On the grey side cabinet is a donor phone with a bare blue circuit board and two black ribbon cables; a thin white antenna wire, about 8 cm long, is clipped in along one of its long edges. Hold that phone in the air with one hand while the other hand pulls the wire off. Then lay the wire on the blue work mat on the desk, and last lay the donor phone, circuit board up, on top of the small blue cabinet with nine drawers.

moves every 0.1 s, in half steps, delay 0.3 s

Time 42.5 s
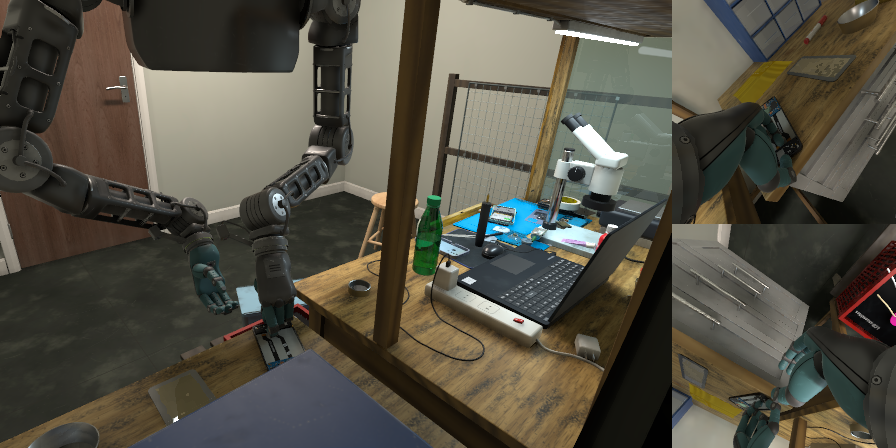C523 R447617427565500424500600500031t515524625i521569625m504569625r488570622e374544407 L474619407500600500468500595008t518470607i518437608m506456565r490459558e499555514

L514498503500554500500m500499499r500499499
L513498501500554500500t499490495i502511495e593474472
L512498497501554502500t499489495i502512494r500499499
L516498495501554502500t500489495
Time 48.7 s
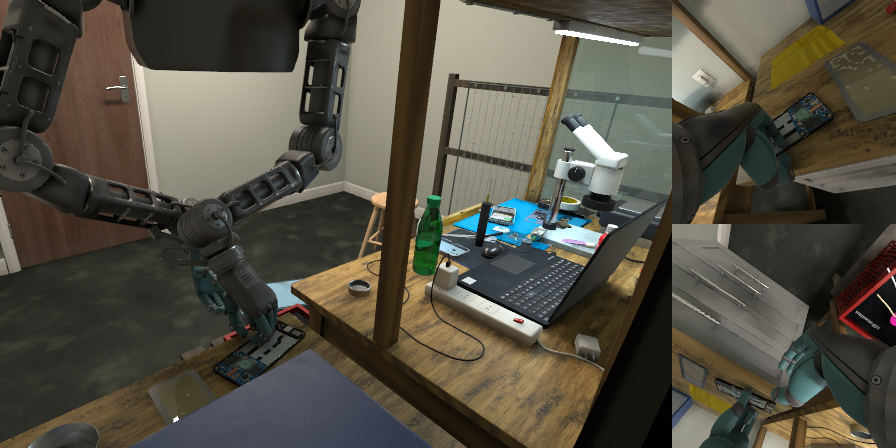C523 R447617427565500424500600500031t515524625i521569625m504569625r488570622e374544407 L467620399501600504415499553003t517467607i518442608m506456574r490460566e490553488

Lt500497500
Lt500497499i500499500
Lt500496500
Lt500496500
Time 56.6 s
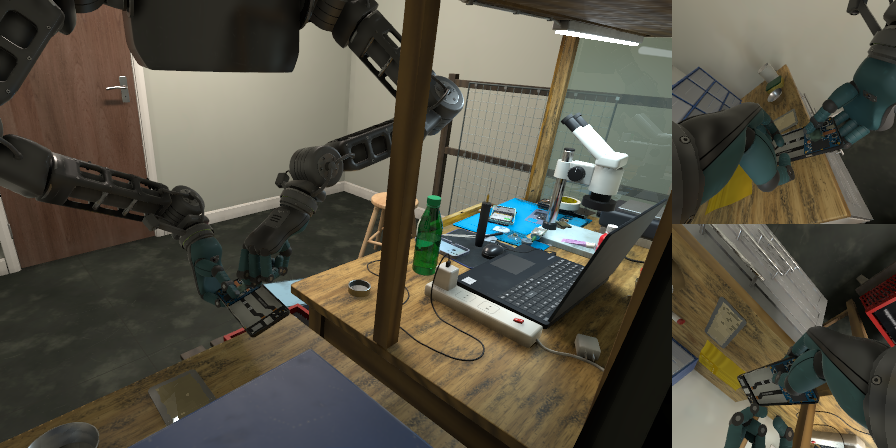C523 R460599405580499440493599488000t522543623i521557626m503551624r488548620e372528388 L472592403498599490561509579005t517467607i518439608m506457574r490460566e554526485

R487486464475482513500e467476497 L472486456481482514500
R491496470481486512500e476482499 L478500462483484511500
R493498474485490510500t493535478i499468482e481488500 L484506467488488507500
L492504479493494504500
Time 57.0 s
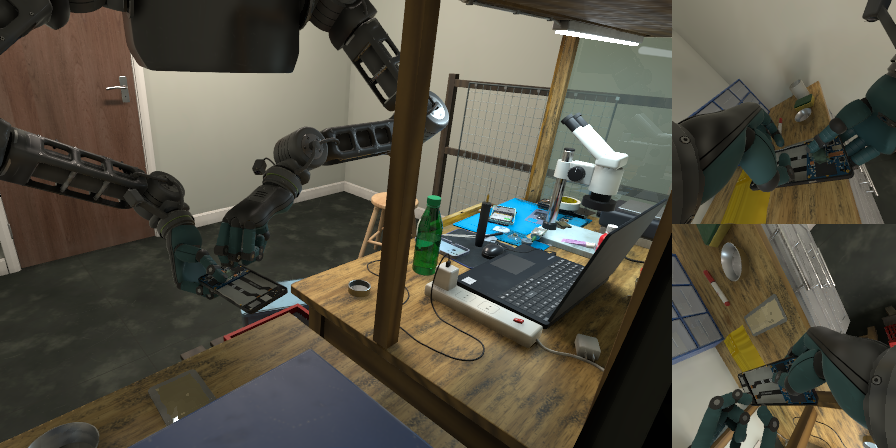C523 R457588396589499454484592465000t523544623i520557626m503550624r489546619e365518382 L464580392488596473545529585005t517467607i518439608m506457574r490460566e547534488

R500500496496498500500t491535479 L497500492497498502500
hold
hold
R499498498495496508500t490535478i499468482
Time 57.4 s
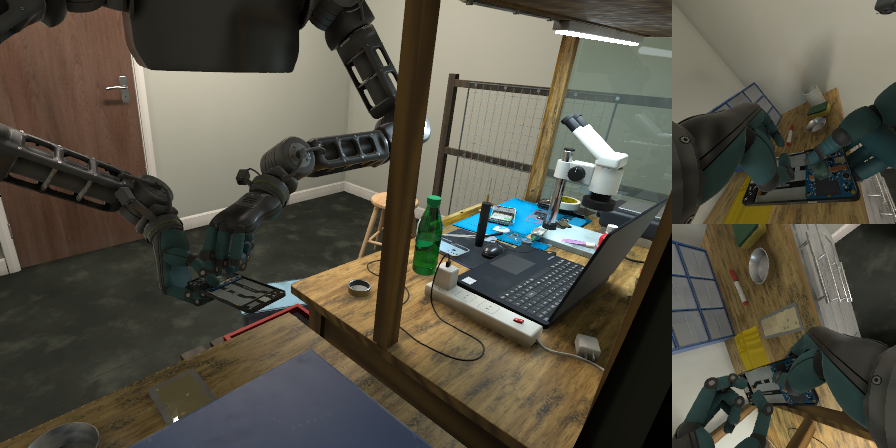C523 R455587392592500461480587454000t522543623i520557626m503550624r489546619e360515382 L460580385485592464536539585005t517467607i518439608m506457574r490460566e539540489

R502498499491492515500
R503496498487488520500
R504496500483486522500
R503496498485488521500e501494497
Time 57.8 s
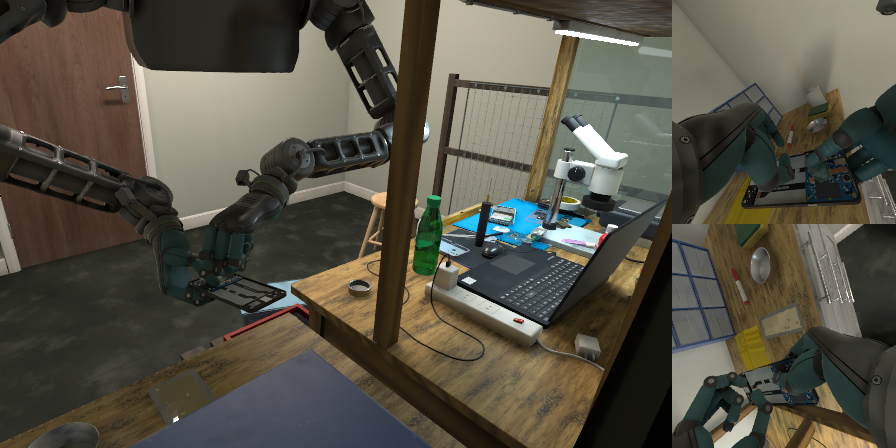C523 R455587392593501463480586452000t522543623i520557626m503551624r489546619e361515382 L460580385485592464535539585005t517467607i518439608m506457574r490460566e539541489

R504496500487490520500r500498499e492500503
R504498500489492516500
R502498499491492513500
R503498498494494509500
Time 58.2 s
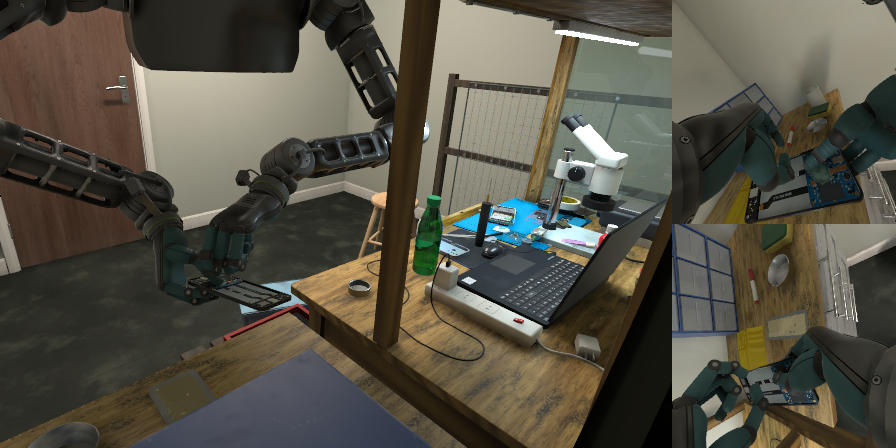C523 R456587392595512470472576442000t522543623i520557626m503551624r489546619e361513380 L461580385485592464535539585005t517467607i518439608m506457574r490460566e539541489

R502498499495496508500
R503498501496498505500
hold
R500500500
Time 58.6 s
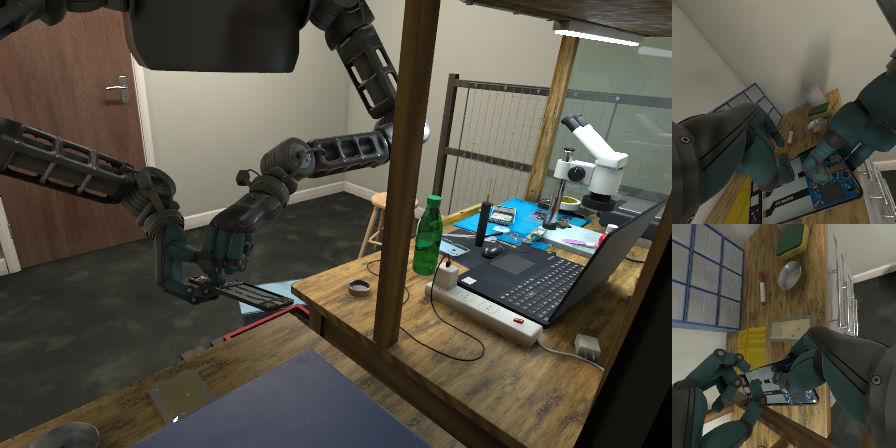C523 R457587392595520474468569436000t522543623i520557626m503551624r488546619e361513380 L461580385485592464535539585005t517467607i518439608m506457574r490460566e539541489

hold
hold
L501504497493506504500
Rm502490495r500498499 L500510496488512507500
L501512494485512507500
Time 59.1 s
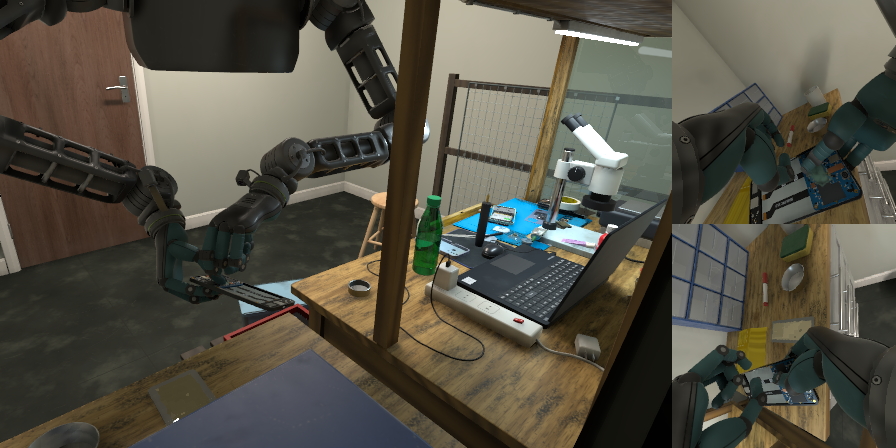C523 R457587392594522475467567434000t522543623i520557626m503551624r488546619e362513380 L461580385485592464535539585005t517467607i518439608m506457574r490460566e539541489

L500510496487510506500
Ri498468481m500491495 L497512495492508505500
L497514495495504503500
L499514494497502502500
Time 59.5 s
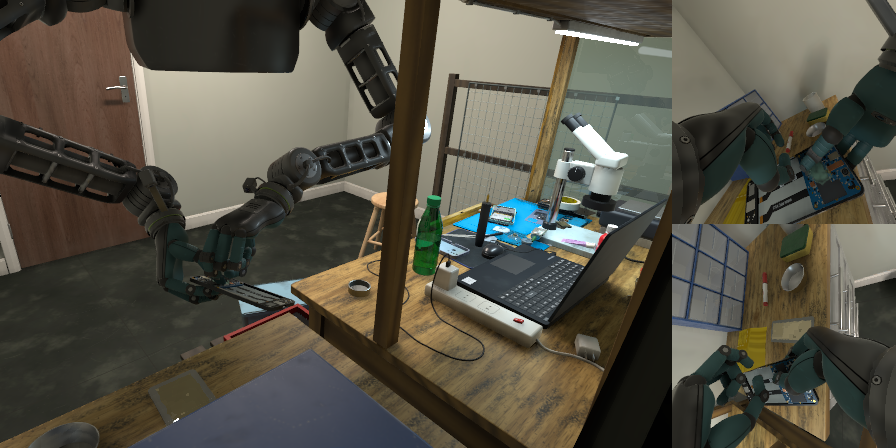C523 R457587392594522475467568434000t522543623i520557626m505551625r488546619e362513380 L460582384479589459539546580005t517467607i518439608m506457574r490460566e540540491

Ri498468482m502490495r501497499 L497514495
L498508497
hold
Rm499492496
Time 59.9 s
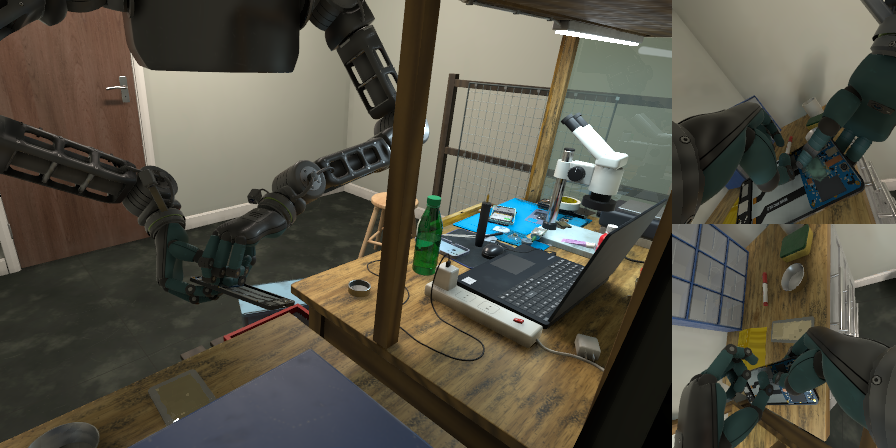C523 R457587392594522475467568434000t521543623i521557626m503551625r488546619e362513380 L460585383475586456540551576005t517467607i518439608m506457574r490460566e539541491

hold
Lt500496500i500505500
Rm500491495r500497498
Lt500496500i500505500
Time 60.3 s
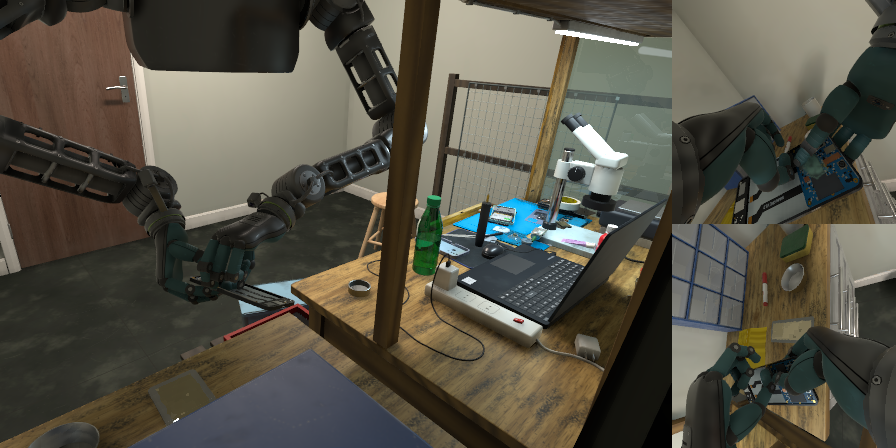C523 R457587392594522475467568434000t522543623i520557626m506552625r489546619e362513380 L459585383475586455540551576005t517467607i518439608m506457574r490460566e539541491

Lt500502500i501506500
Rm501490495r501496498
Lt500502499i500501499
Lt501496498i501503498m500500499r500500499
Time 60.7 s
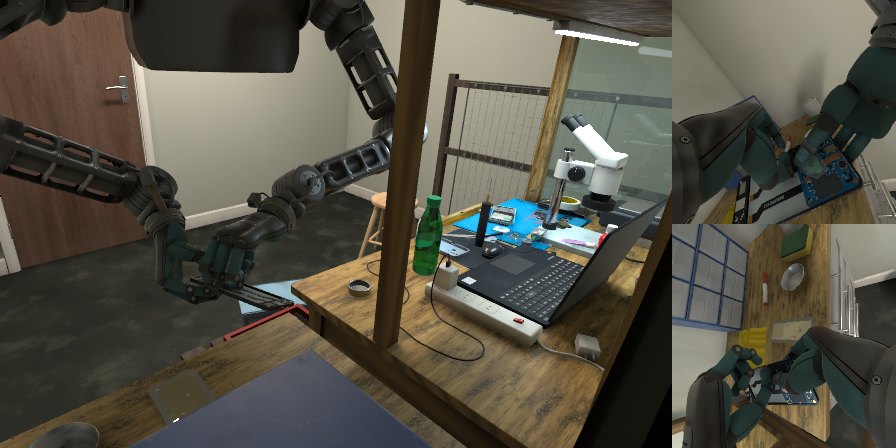C523 R457587392594522474467568434000t521543623i520557626m504551625r488546619e362513380 L459585383475586456540551576000t517465607i518443608m506457574r490460566e539541491

Lt501491496i501506496m500500497r500500497
Rm502490494r501496498 Lt500499500i500501500m500500501r500500501
Lt500497498i500502499m501500500r499500500
Lt501493496i501505497m500500498r500499498
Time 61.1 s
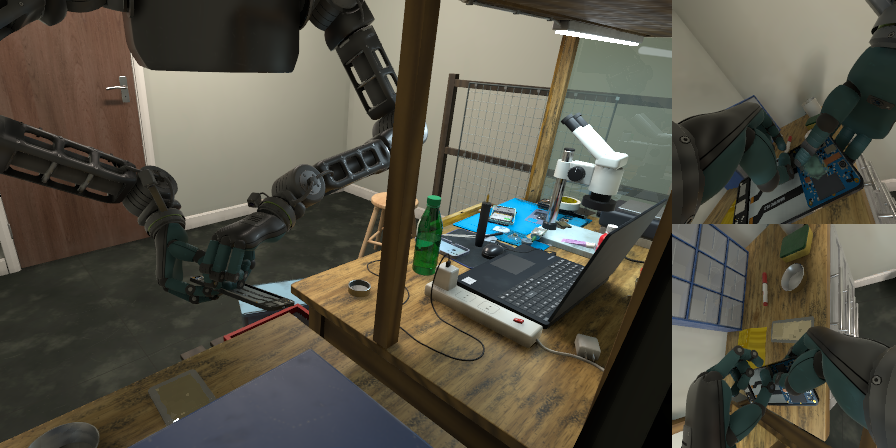C523 R457587392594522475467568434000t521543623i520557626m503551625r488545619e362513380 L459585383475586455540551576000t517466606i519446608m506457574r490460566e539541491

Lt501490495i501508495r500500497
R500500500500498500500 Li501506496m500500497r500500497
Lt501488495i501508496m500500497r500500497
Lm500500497
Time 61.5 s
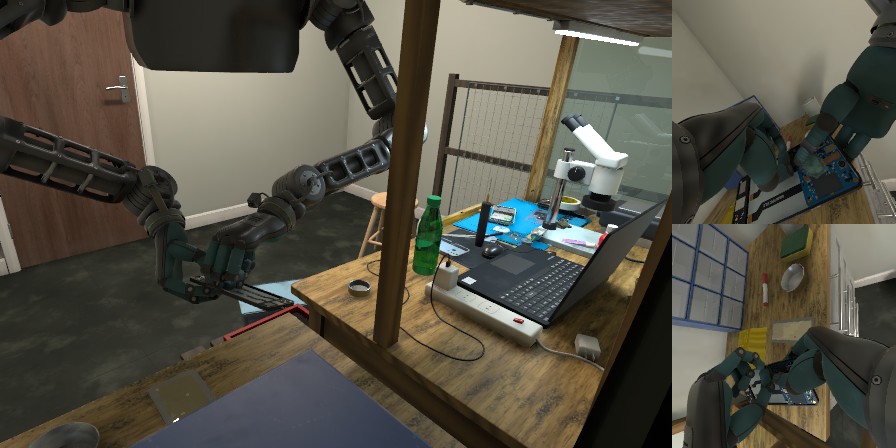C523 R457587392594521474467568434000t521543623i520557626m503551625r489545619e362513380 L460585383475586455540551576000t518464605i520450606m507457572r490460564e539542491

Lt501491496i500506497r500500498
Lt501494497i500503497m500500501r500500501
Lt501499499i500496500m500500504r500500504
Lt501503501i499491501m500500505r500500506
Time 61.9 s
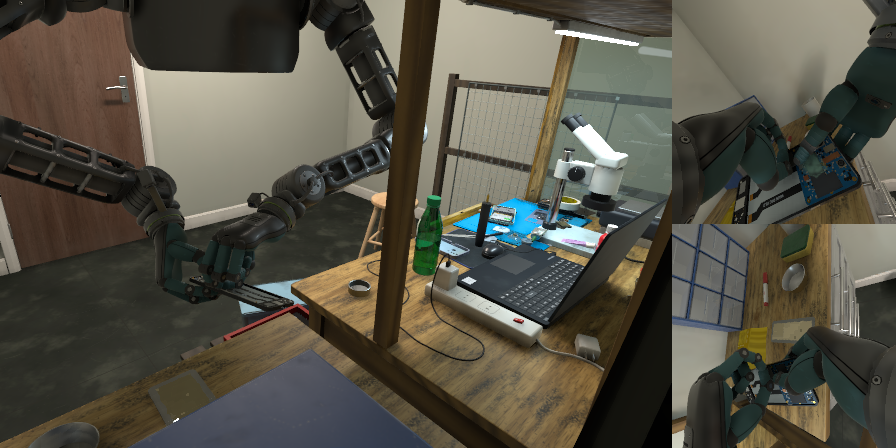C523 R457587391594521475467567434000t521543623i520557626m503551625r489545619e361512380 L459585383475586455540551576000t517461605i520451606m506457568r490459560e539542491

Rr501495497 Li498491502m500500505
R501500502 Lt500503501i499494501m500500502
L500502500502500499500m500499502
L501502502507500496500
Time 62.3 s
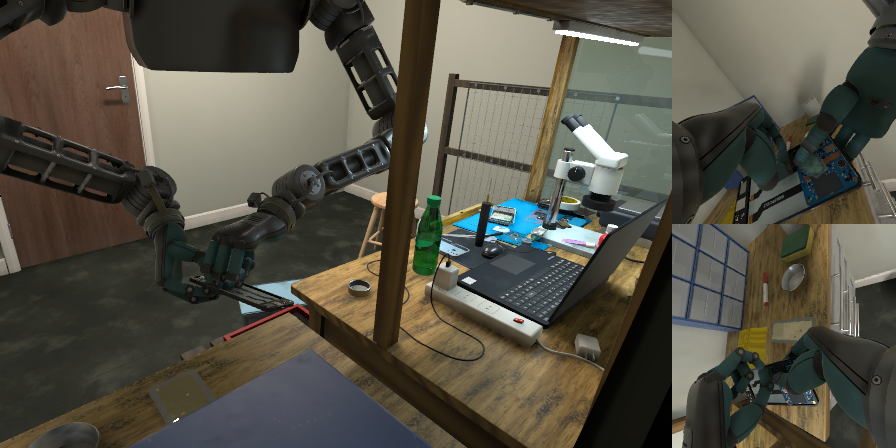C523 R457587392594521475467568434000t521543623i520557626m503551625r489545619e361512380 L460585383475586455540551576000t517462605i519447606m506457571r490460564e539541491

L502500503510500494500
L501500502508500495500
L501500502
Lt500499500
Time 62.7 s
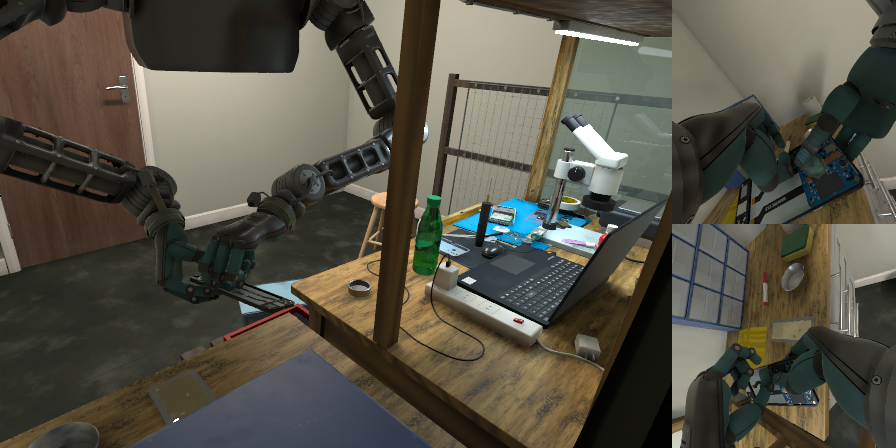C523 R457587392594522475467568434000t521543623i520557626m503550624r489544619e361513380 L460585383476587457541549577001t517465606i518441608m506456574r490460566e539541490

hold
hold
hold
L499502498
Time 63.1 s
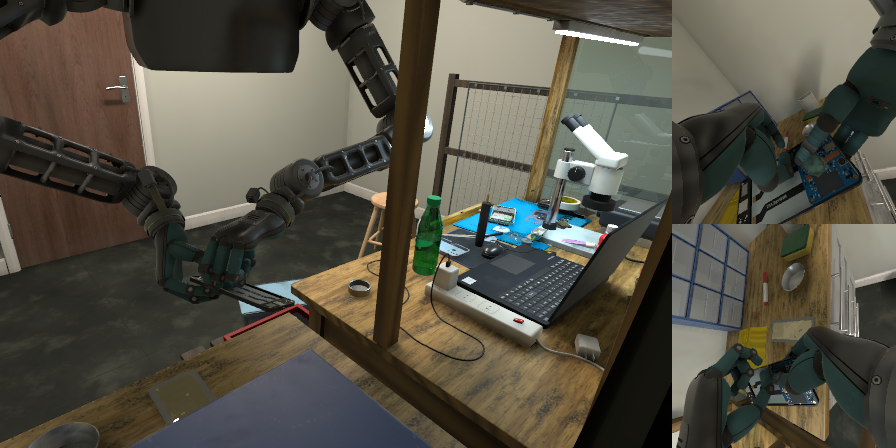C523 R457587392594522475467568434000t521543623i520557626m503550624r489544619e361513380 L460585384478589460542545579001t518465606i518441608m506456574r490460566e541539488

hold
hold
hold
L501500502
L501498502
